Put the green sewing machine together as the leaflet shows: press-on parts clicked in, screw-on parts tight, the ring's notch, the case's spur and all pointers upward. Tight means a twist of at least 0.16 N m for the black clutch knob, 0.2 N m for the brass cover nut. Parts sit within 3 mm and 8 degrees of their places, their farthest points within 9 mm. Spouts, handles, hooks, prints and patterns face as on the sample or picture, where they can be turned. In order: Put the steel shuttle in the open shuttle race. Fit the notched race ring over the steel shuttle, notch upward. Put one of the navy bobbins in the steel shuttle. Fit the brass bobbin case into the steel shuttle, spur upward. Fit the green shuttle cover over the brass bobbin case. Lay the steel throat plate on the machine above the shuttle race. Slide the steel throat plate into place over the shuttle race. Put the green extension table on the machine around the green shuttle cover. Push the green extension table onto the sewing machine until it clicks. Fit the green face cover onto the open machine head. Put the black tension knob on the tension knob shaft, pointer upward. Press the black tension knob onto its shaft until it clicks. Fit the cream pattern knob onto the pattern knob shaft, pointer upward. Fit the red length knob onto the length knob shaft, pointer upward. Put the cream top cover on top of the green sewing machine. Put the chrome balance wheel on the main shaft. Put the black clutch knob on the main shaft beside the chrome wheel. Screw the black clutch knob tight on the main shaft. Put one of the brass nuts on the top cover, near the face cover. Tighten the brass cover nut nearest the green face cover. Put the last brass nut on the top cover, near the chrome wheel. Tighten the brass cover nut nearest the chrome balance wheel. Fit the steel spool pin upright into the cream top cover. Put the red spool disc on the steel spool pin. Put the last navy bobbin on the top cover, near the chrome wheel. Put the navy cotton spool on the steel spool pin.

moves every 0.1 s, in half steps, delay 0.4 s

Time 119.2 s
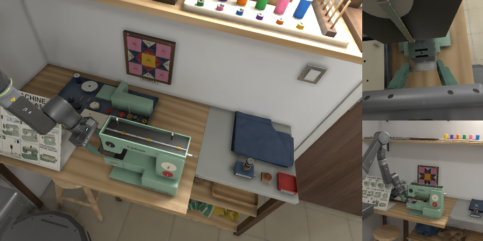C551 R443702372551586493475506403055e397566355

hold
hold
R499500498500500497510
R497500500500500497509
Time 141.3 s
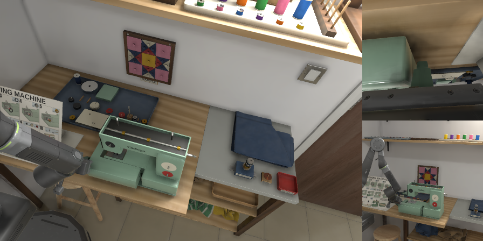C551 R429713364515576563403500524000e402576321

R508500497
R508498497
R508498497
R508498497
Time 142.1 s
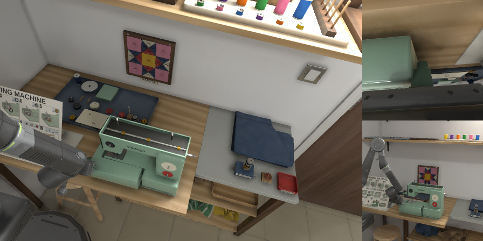C551 R432713362515576563403500524000e403576321

R502498499
R503498498
hold
R504500499
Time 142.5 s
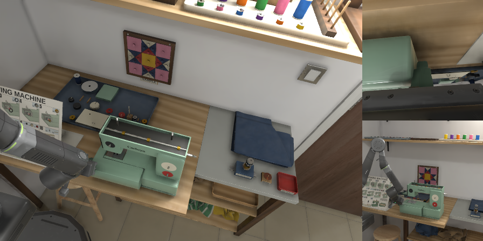C551 R433713362515576563403500524000e403576320

R504500499
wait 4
R507500499
R509500498
R513500497
R515500496
hold
hold
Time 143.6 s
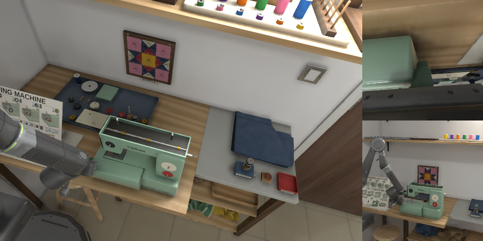C551 R434713362515576563403500524000e404576320

hold
R516500498
R518502497
hold
R518502497
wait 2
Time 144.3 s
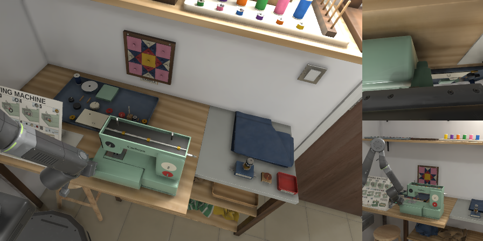C551 R434713362515576563403500524000e404577320

R512502499
R507500499
R503500500
R499498498
R494492499
R490482500
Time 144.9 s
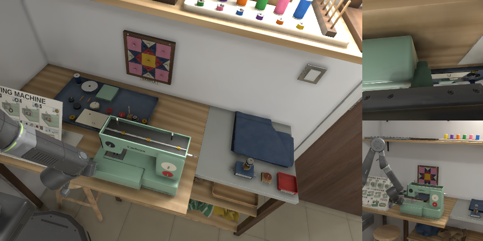C551 R434713362516576563403500524000e404577320

R477466500499498498500
R466454501496496495500
R459444493490490487500
R461438485483482478500
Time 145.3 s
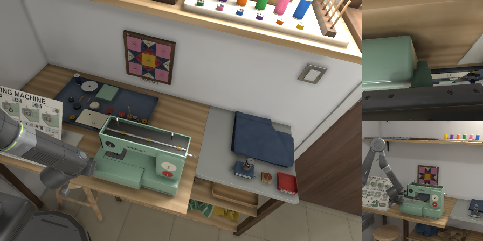C551 R434713362516576563403500524000e403576320

R467424487480472465500
R476408501478462459500
R490404533479454463500
R507408568479450473540
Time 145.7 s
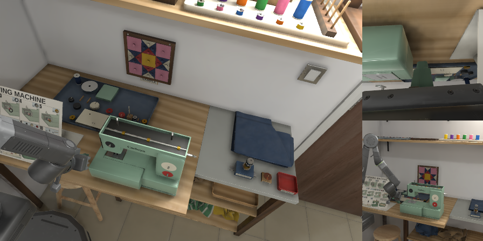C551 R428703362517577561402505520000e388569318

R524424593476456488540
R536442606470468498540
R543464614468484502540
R543484618472498504540
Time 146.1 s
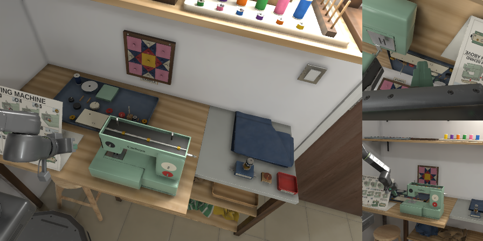C551 R423682365522581554407535486000e357561307

R537504623484510505540
R528520625494520505540
R517534626506526508526
R505546628516532511500
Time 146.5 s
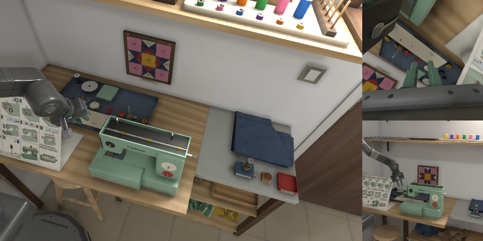C551 R429672385514590541413531462030e363563316

R496554625521536511500
R489556623525536513500
R483556622528536516500
R479558620526534518500
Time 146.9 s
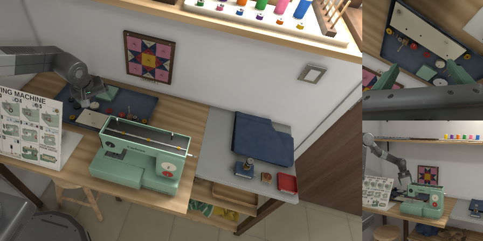C551 R436675413514593533407524471095e373569338

R474558614522532516500
R471558606519528515500
R470556589515522513500
R476552567510516510500
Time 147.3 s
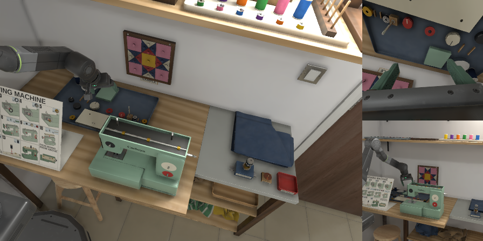C551 R434687440515589544401516500095e378580357

R483546541506510508500
R490542520
R498528507503502500500
R498516501
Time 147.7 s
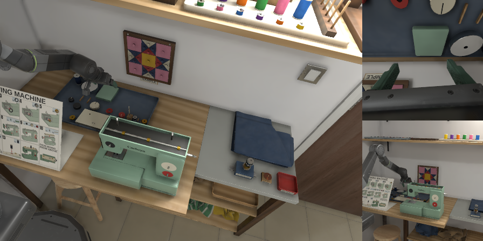C551 R428700463515584552402504521095e379592373

hold
hold
hold
hold
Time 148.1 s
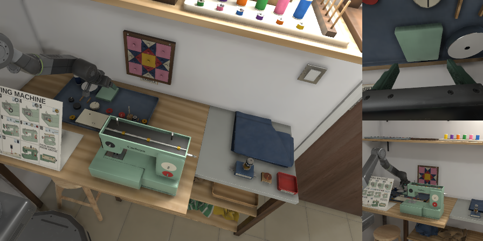C551 R426709470514584553403500526095e379599380

hold
R501498494
hold
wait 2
R499504498
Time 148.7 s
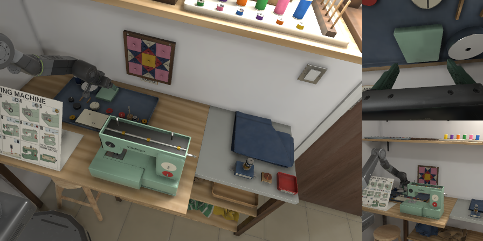C551 R426710470515583553403500526095e379600380

R499512498
R500526497
R500538497
R499540498
R499534498
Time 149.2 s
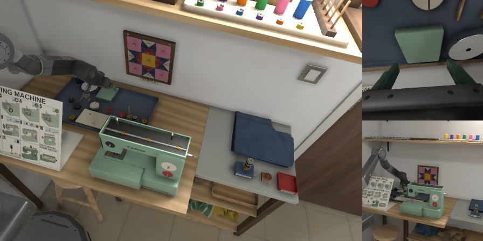C551 R426710469515583553403500526095e379600380

R499522498
R499510498
R499504498
hold
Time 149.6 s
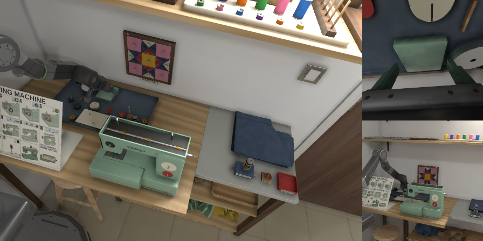C551 R426719469515583553403500526095e381605384

hold
R499498498500500500460
R499498498500500500460
R499498498500500500460
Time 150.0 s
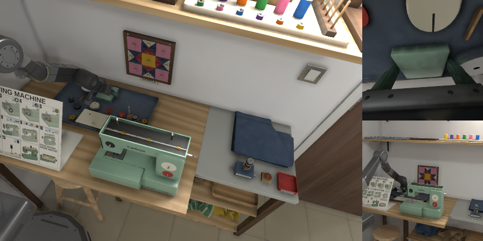C551 R426721469515583553403500526095e381606384

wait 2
R499498498500500500490
R499498498500500500490
R499498498500500500490
hold
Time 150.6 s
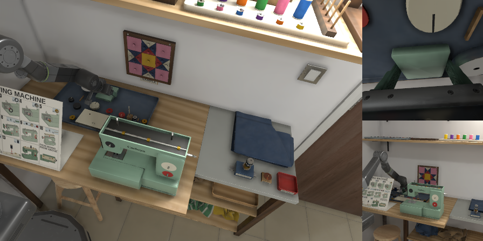C551 R426722469515583553403500526087e381606385

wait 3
R499490498
R500480497
R499460496500498500500
R498444491497496500500
R501438479492490493500
R503442462485484487500
R505440438477476480500
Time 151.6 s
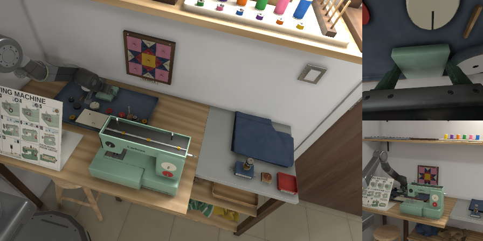C551 R426719469514584553403500526087e380603383

R509434417468468475500
R517426401460462471500
R522422392456460469500
R524418388454458467500
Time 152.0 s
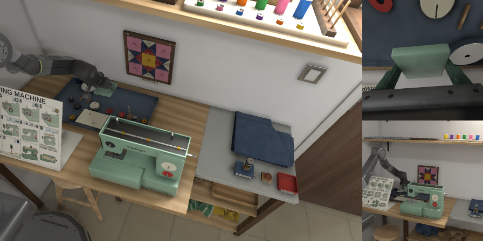C551 R426708465515586549402506519087e379597377

R523416389453456468500
R517412391453456468500
R511408393453456466500
R504408391453456463500
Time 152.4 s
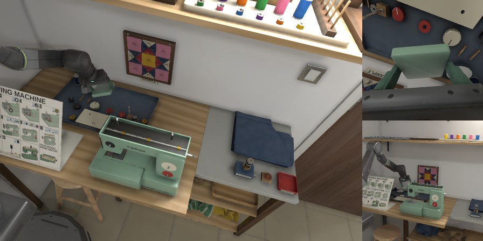C551 R430693445523593529405527487087e375584365

R503414389452458461500
R505426382449458461500
R508442377445460459500
R513468376445466462500
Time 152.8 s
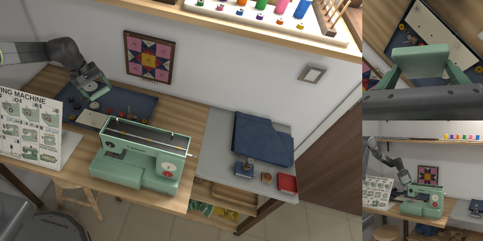C551 R434672418543590505428537442087e367571345

R516494384447472468500
R518516405454480477500
R516528429465488484500
R514536456478494492500
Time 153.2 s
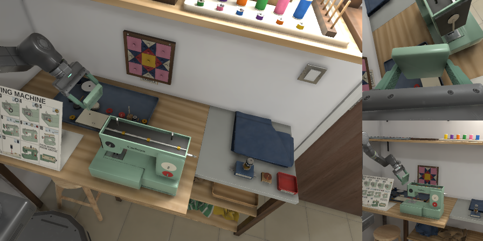C551 R436657393568573490460526412087e361565329

R513536477490496497500
R508526491497498500500
R502514496
R500504500
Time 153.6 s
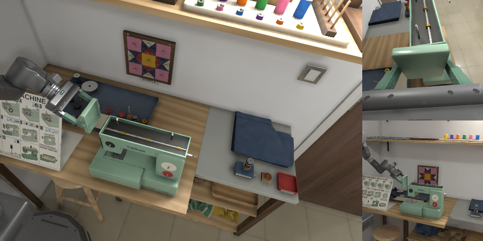C551 R439661374580557480475502403087e363565329

hold
hold
hold
hold
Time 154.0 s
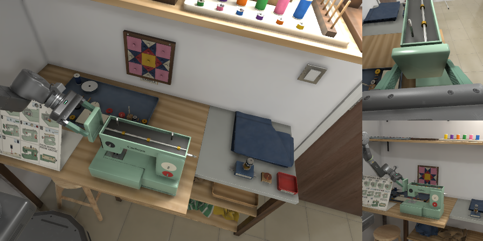C551 R441666372581556480476500403087e365566332

hold
R497500500
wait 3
R502504499
R506512498
R512524496500500497500
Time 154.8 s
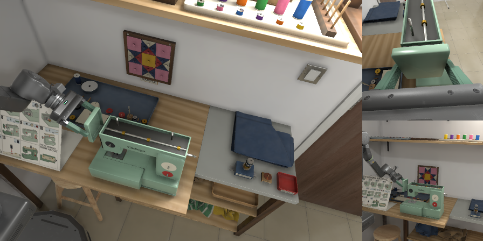C551 R441666373581556480476500403087e365566332

R517532492
R514528492
R508516497
R502506499
hold
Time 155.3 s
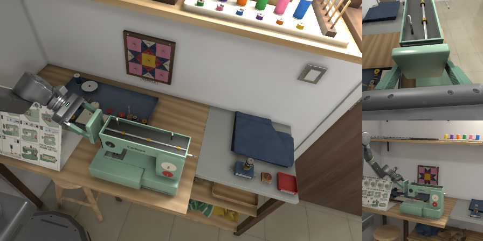C551 R442669372581555480476500403087e367567334

R499498498
hold
hold
R502498496500498503500
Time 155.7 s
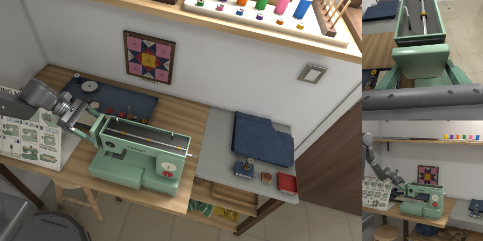C551 R445674372581555480476500403087e370569338

R505496494501494507500
R505494494502492509500
R506496495
R508498497
R506500498
R503498498
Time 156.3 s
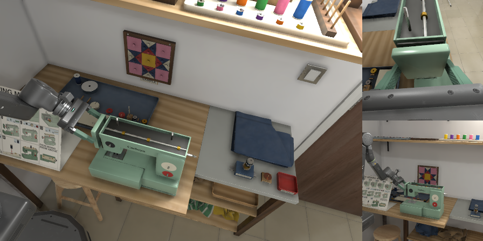C551 R446673371579558483479500402087e369568334

R503500500
hold
R501502502
R501502502
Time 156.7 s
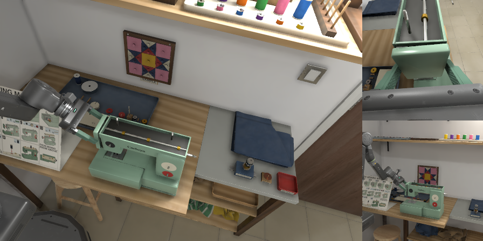C551 R447673370579559484480500402087e370567334

R501502502500502497500
R501500502
R502500499498502497500
R502498499498504497500
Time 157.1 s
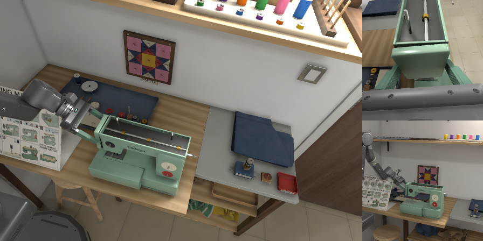C551 R448674371579559483480500402087e370568334

R502498499499504496500
R502498499
R502498496499500498500
R502496496
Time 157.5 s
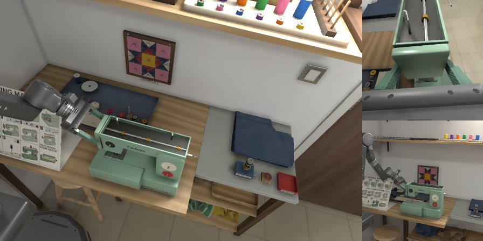C551 R448674371580557481477500403087e371569336

R502498496
R505498496
hold
hold
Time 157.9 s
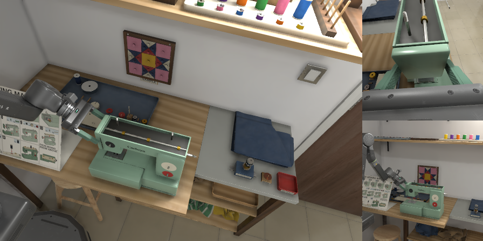C551 R449674371581556480476500403087e372569337

hold
hold
R508500497
R509502495
R514502495
R515502493
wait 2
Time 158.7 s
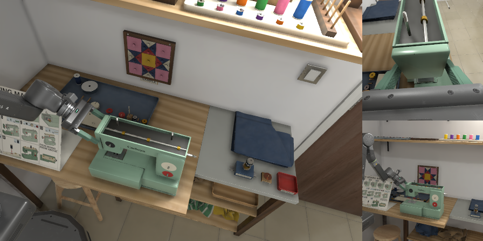C551 R449674371581555480476500403087e372569337

hold
R516504495
R518504494
hold
R518504494499502498500
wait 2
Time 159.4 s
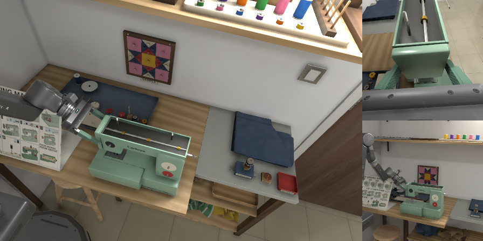C551 R449674371581556480476500403087e372569337

R519504492
R521506491
hold
hold
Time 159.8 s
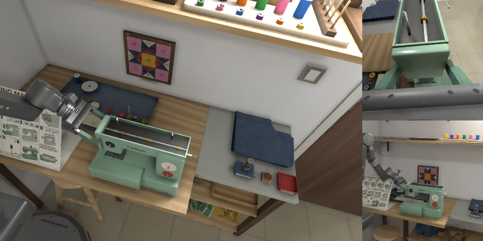C551 R449674371581556480476500403087e372569337

hold
R515504493
R509502495
R505500496
R500498497500500500510
R500498497500500500508
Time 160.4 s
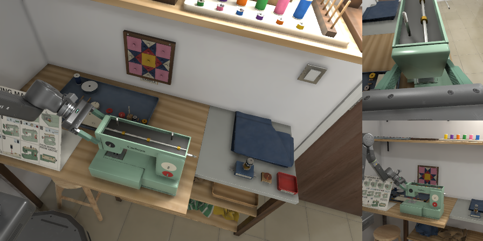C551 R449674370581555480476500403087e373569337

hold
hold
R499498498
R494492499
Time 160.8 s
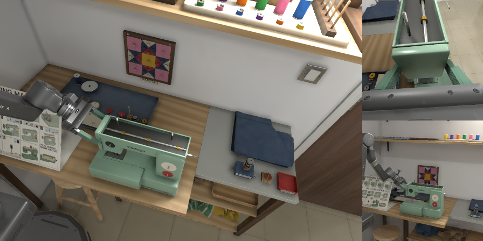C551 R449674370581555480476500403097e372569337

R488484501
R479472506501502502500
R474462512504504502500
R479462522511510507500
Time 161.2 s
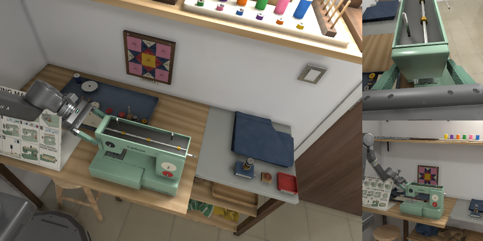C551 R449674370581555480476500403095e372569337

R489472534520516512500
R491480560532524521500
R485488585540530529460
R471504609541534534460
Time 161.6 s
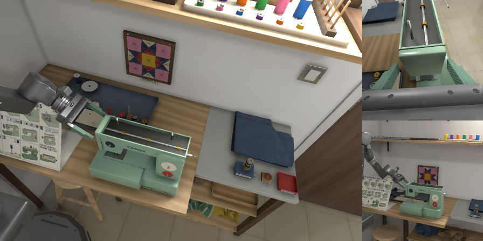C551 R445667372580557479474502403095e367567333

R459522620537536532460
R448544616529540528460
R441560604521542524471
R430570592516540521500
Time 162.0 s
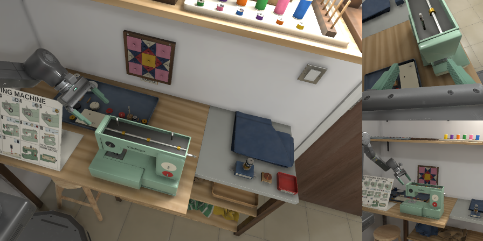C551 R441664391561577483451520415087e366568337

R421570584516540518500
R412566579518540517500
R405560576522538518500
R400556577524538522500
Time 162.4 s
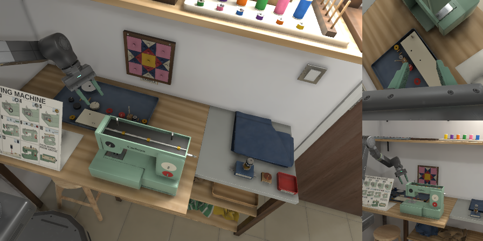C551 R428676414540590482424521438036e368577355

R400552580524538522500
R404552579523536523500
R411552574520534522500
R425550560515530519500
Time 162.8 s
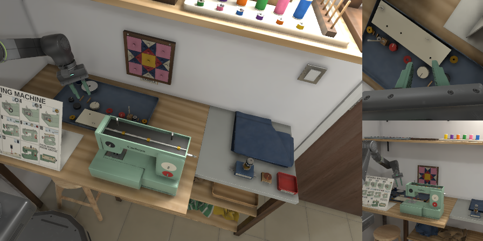C551 R411689430525596485409518463036e366583366

R443548547511524514500
R466544529507516509500
R483540513505508506500
R492528503
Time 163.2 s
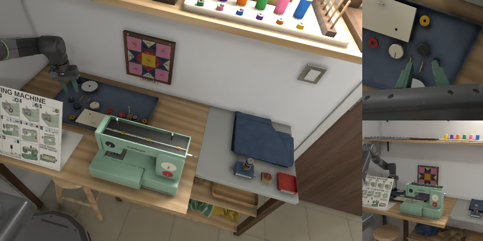C551 R391700447507600495401506491036e361590375

R499514498
R500504497
hold
hold
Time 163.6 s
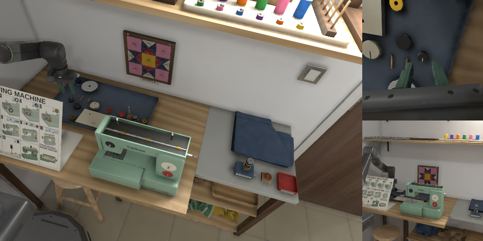C551 R384710452500600499400500501036e360597382

hold
hold
R500498497
R502498496
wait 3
R499504498
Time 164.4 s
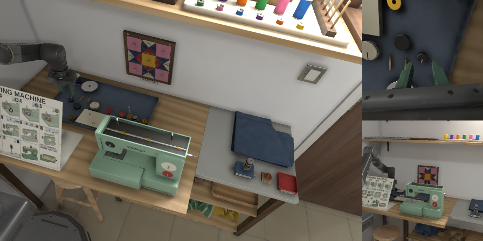C551 R384711452500600500400500501036e360597382

R499512498
R500526500
R500538500
R499538498
R499532498503500500500
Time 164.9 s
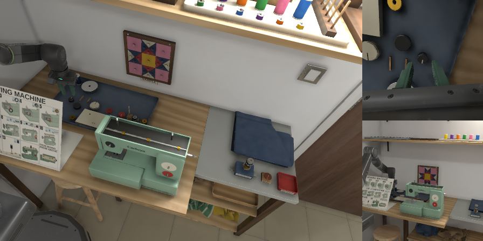C551 R384712452500600500400500501036e360597383

R500522497
R502512499
hold
hold
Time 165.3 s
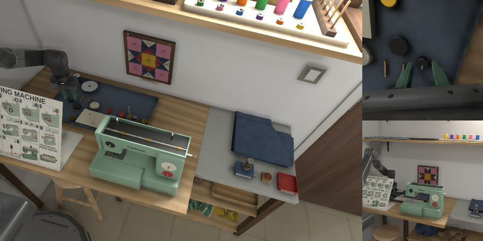C551 R384720452500600500400500501036e360601385

R499498498500500500464
hold
hold
hold
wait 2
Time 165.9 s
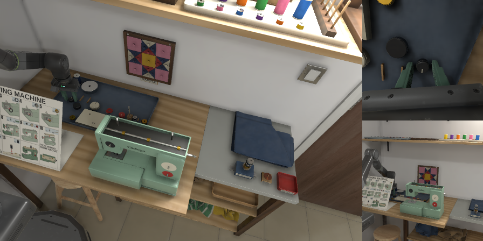C551 R384722452500600500400500501036e360602387

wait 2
R500490497
R500478497
R503458498
R509442495503498500500
R526440488507494502500
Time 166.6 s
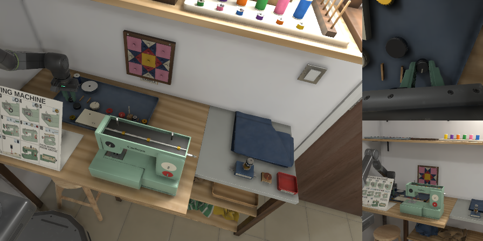C551 R384722452500600500400500501024e360602386

R544444481511490504500
R565438470516484505500
R580428456521480504500
R586418444528478504500
